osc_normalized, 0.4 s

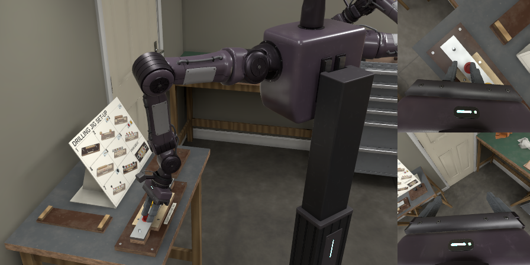R 361 -414 516, 72 24 -66, 26 -96 -7, 110. L 174 536 76, 1 43 -90, 100 -1 1, 30. Base. Camera -833 950 968, 75 -46 -47, -53 -85 -1

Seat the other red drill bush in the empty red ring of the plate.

[-0.008, -0.008, 0.000, 0.000, 0.000, 0.000, -1.00, -0.004, 0.001, -0.044, -0.003, -0.010, 0.013, 0.44, 0.000, 0.000, 0.000]
